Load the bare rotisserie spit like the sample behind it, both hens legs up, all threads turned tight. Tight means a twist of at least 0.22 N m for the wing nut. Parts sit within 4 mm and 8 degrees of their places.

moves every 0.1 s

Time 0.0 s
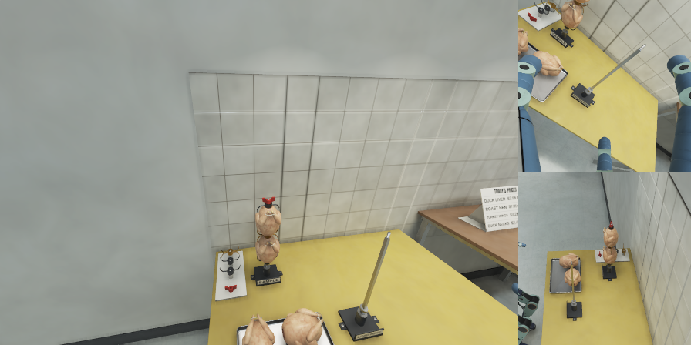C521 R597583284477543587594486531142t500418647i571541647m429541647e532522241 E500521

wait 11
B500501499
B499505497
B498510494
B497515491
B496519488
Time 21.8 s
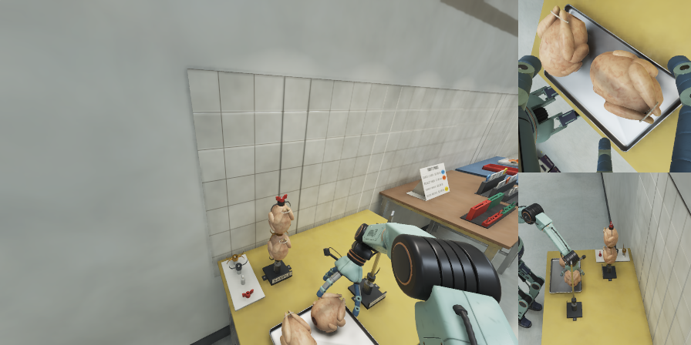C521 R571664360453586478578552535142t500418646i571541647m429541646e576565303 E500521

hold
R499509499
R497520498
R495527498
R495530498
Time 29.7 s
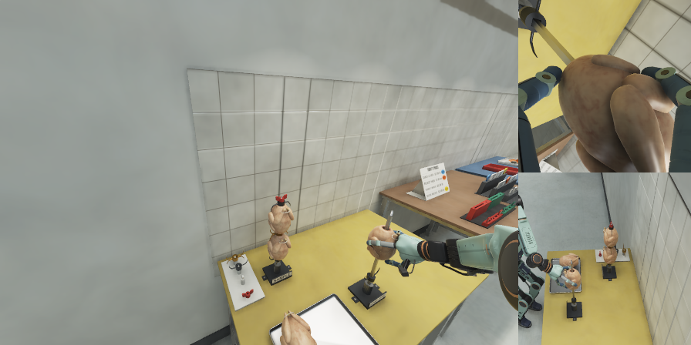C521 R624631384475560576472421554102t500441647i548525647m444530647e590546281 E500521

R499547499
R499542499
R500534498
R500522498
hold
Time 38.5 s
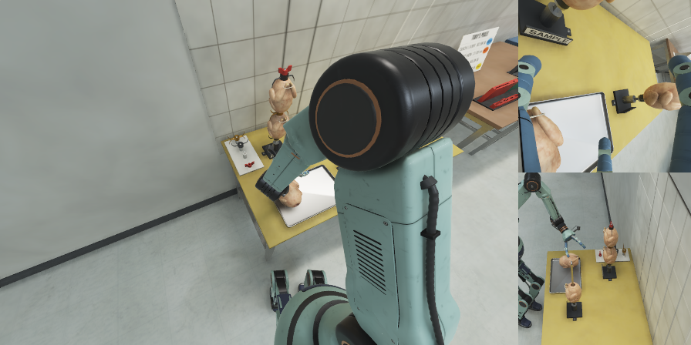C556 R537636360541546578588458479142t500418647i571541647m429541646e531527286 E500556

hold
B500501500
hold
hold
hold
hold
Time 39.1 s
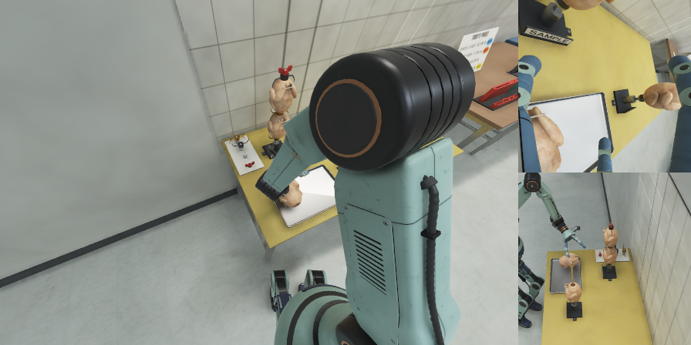C556 R537636360541546578588458479142t500418647i571541647m429541646e531527286 E500556

hold
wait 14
B499502499
B495506498
B491512497
B487518495
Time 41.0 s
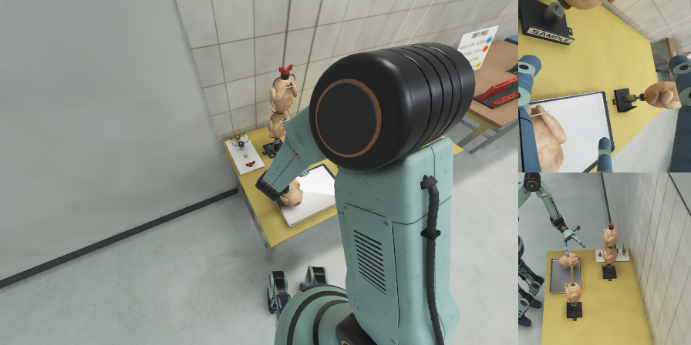C556 R537637360541547578588458479142t500418647i571541647m429541646e531527285 E500556

B484523494
B480528493
B478531491
B476533490
B475535490
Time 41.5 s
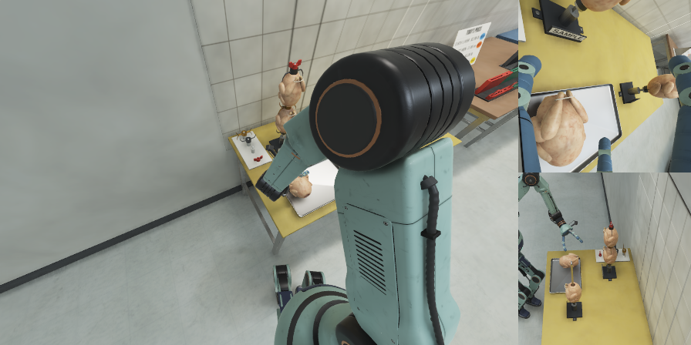C556 R537636360541546578588458479142t500418647i571541647m429541646e531527286 E500556

B475536491
B475536491
B476534490
B477531491
B480528492
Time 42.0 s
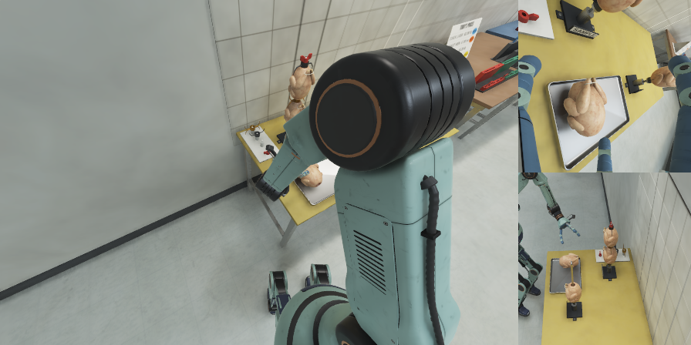C556 R537636361541546578588457479142t500418647i571541647m429541646e531527286 E500556

B483524493
B486520495
B490514496
B494509497
hold
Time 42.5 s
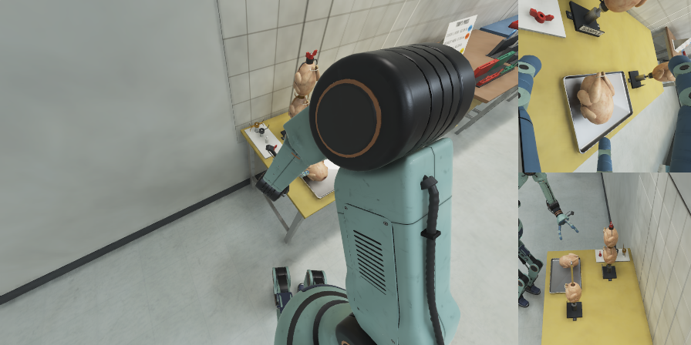C556 R537636361541546578588457479142t500418647i571541647m429541646e531527286 E500556

B502504499
B505508498
B509515496
B513521493
B516526492
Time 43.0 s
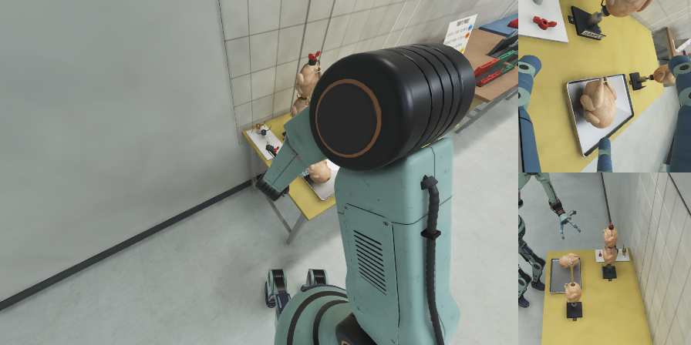C556 R537636361541546578588458479142t500418647i571541647m429541646e531527286 E500556

B518530491
B519532490
B521534489
B522535489
B522535489
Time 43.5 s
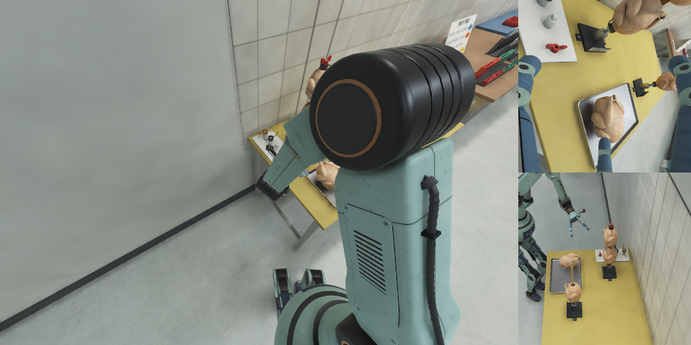C556 R537636361541546578588458479142t500418647i571541647m429541646e529527287 E500556

B521533489
B519530490
B517527491
B514523493
B511518494
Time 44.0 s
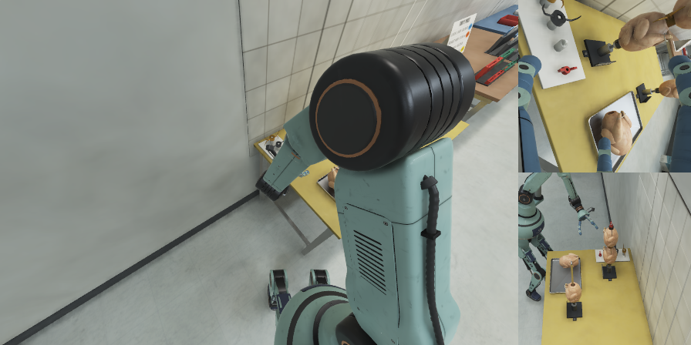C556 R537636360541547578588457479142t500418647i571541647m429541646e531527285 E500556

B508513496
B504507498
hold
hold
hold
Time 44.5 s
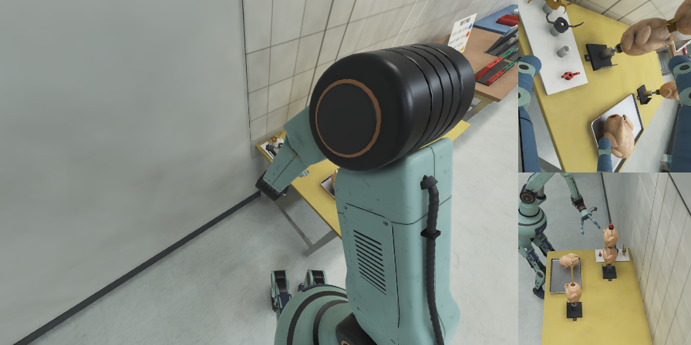C556 R537636361541546578588458479142t500418647i571541647m429541646e531527286 E500556

hold
hold
hold
hold
R495504511500503502500t500511500i490494500m510494500
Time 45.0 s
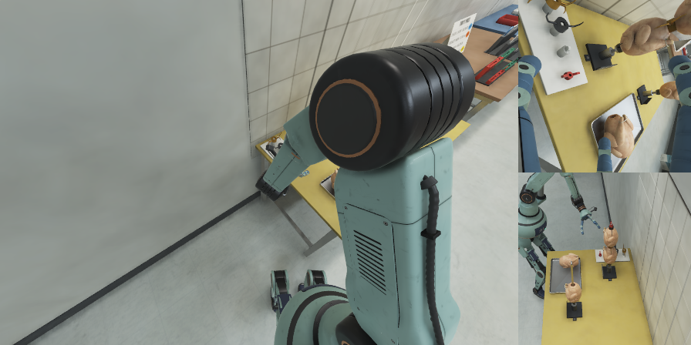C556 R536637361542547578588458478142t500418647i571541647m429541646e531527286 E500556

R490509523500507505500t500512500i489494500m511494500
R488511530500509506500t500511500i491494500m510494500
R487512532500510506500t500507500i491495500m510494500
R487512532500510507500t500506500i491494500m510494500
R487512532501510507500t500505500i491495500m510494500
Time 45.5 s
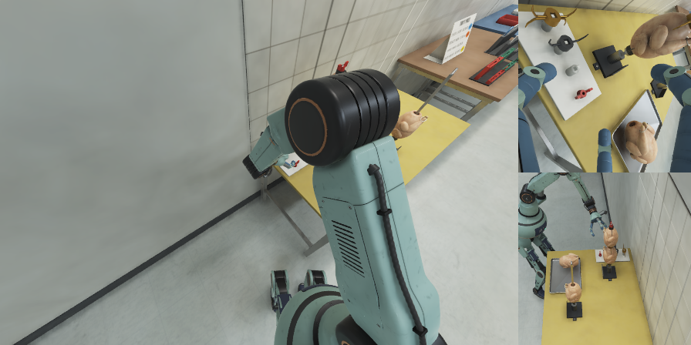C556 R530643377549552570587468462110t500435647i554531647m447530647e526536294 E500556

R487512533502510507500t500506500i491495500m510494500
R487512533502510507500t500507500i491495500m510494500
R487512532502510507500t500508500i490494500m510494500
R487512532502510507500t500508500i490494500m510494500
R486512532503510508500t500509500i490494500m510494500
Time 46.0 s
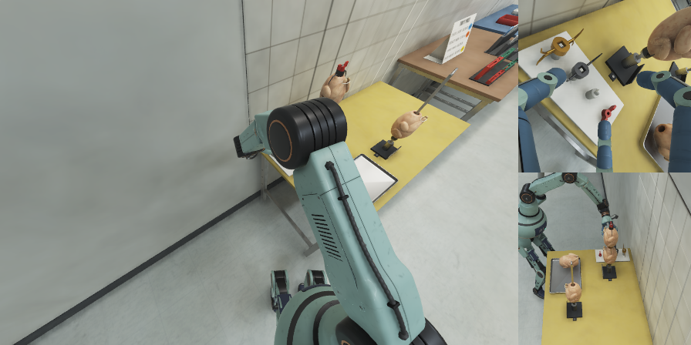C556 R523650395556557560581481444081t500446647i541523647m461522647e520551303 E500556

R487512532504510508500t500509500i490494500m510494500
R487512533504510508500t500508500i491495500m505498500
R487511532505510508500t500511500i495497500m504498500
R488510528505509508500t500512500i497498500
R491508523505507507500t500503499i494497498m506497498
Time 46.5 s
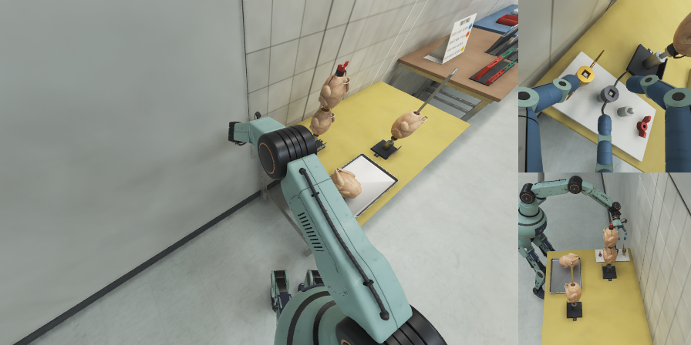C556 R516657411558562554570497428057t500461647i531518647m469518647e516572311 E500556

R495504513503504504500t500511497i483490494m517490494
Rt500504499i496498499m504498499
Rt500511498i492495498m508495498
Rt500499501i509505503m491505503
Rt500485502i493496502m507496502
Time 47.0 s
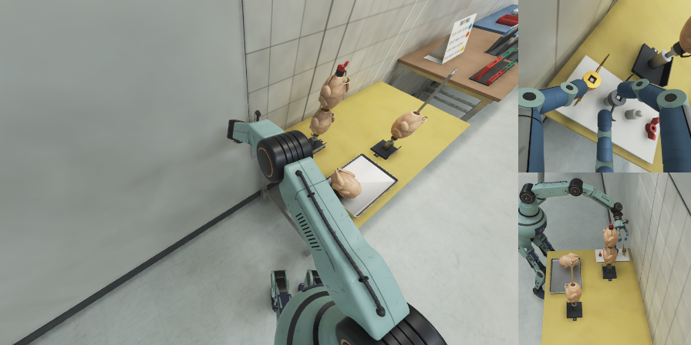C556 R515657413557562554568500427041t500468645i524514645m477514645e515577312 E500556

Rt500480502i492496502m508496502
Ri492495501m508495501
Ri494497500m506496500
Ri497498500m503498500
hold
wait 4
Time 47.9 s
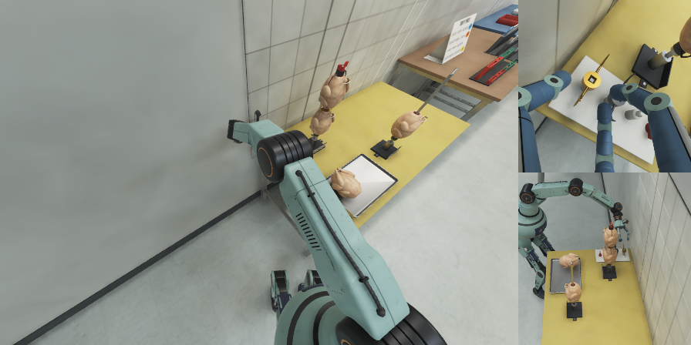C556 R515657413557562554568500427038t500450647i513508647m487508647e515577312 E500556

R505508503
R509516506
R511521508501499500500
R511522509
R511522509
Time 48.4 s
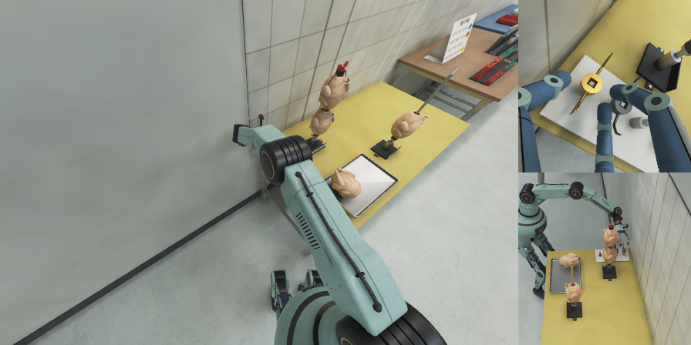C556 R520665416557561555569500428038t500450647i513508647m487508647e517584314 E500556

R511521509
R510519509
R508516508
R505510505
hold
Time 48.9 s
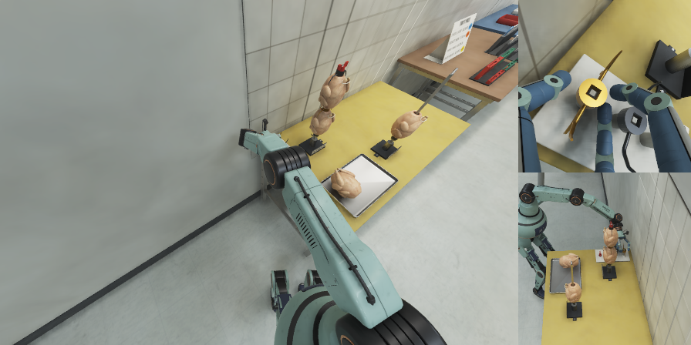C556 R524674421557561555569501428038t500450647i513508647m487508647e519594316 E500556

hold
hold
Rt500516500i487493495m513493495
hold
Ri489494495m511493495
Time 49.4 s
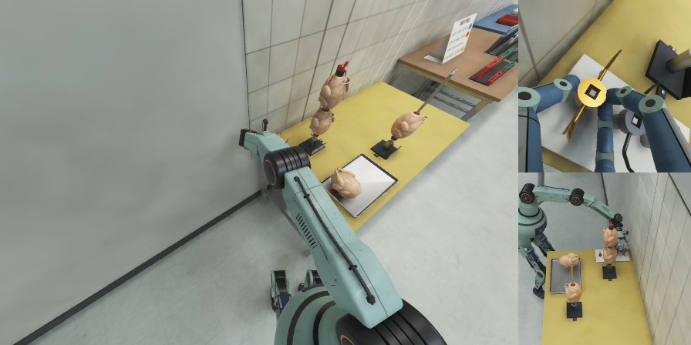C556 R524675421557561555569501428021t500460647i507504645m493505645e519594317 E500556

Rt500508499i490494494m513491492
Rt500512497i486490489m514490489
Rt500517496i487491491m514489489
Rt500521494i492495495m514489489
Rt500525491i494497496m514489488
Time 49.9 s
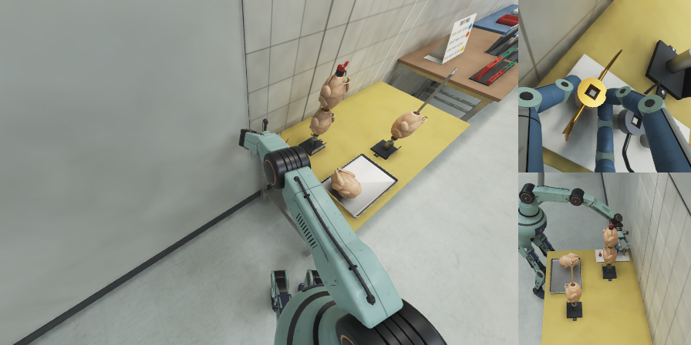C556 R524675421557561555569501428019t500462648i507504645m495504644e519594316 E500556

Rt500527490i490494494
hold
hold
R500490500
R500479499
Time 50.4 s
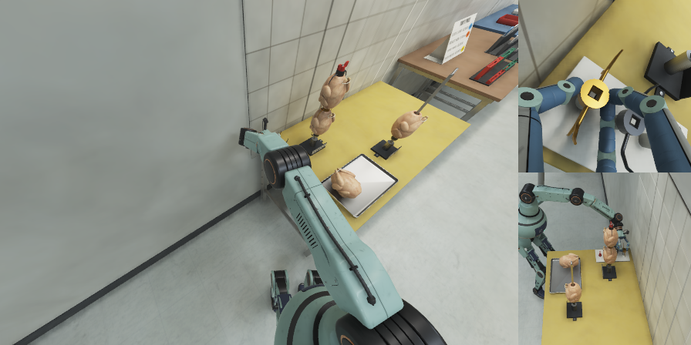C556 R524672421557561555569501428019t500465646i507507646m496507644e520593316 E500556

R500470497
R500465494498500499500
R502458485496498499500
R506451476494497499500
R512448472494498499500
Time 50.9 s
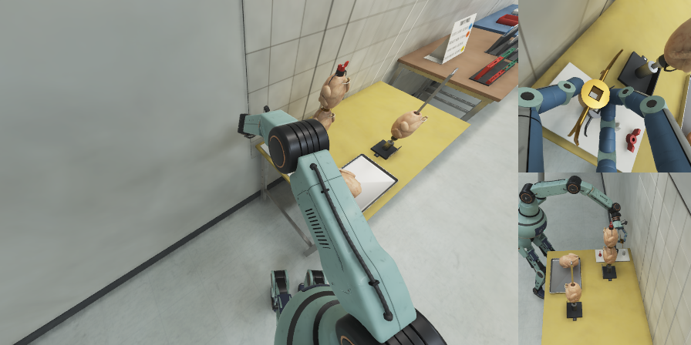C556 R526649413556564553571495430019t500466646i507507646m496507644e522569313 E500556

R518449473495499499500
R523449475496499499500
R527449476497499500500
R529450477
R530451478
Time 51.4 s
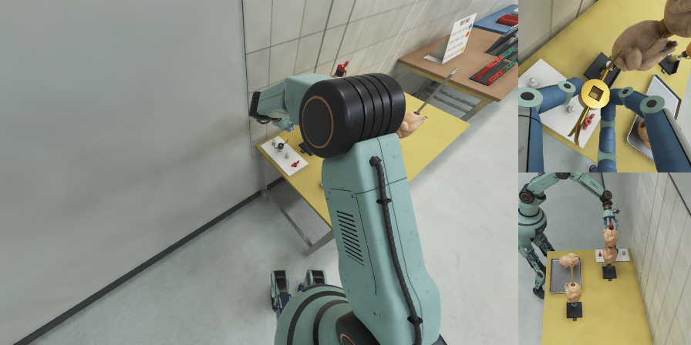C556 R540622400555566551573492432019t500466646i507507646m496507644e532539299 E500556

R531452479
R532453480500501501500
R534453481501501501500
R534454481502501501500
R535454481503502501500
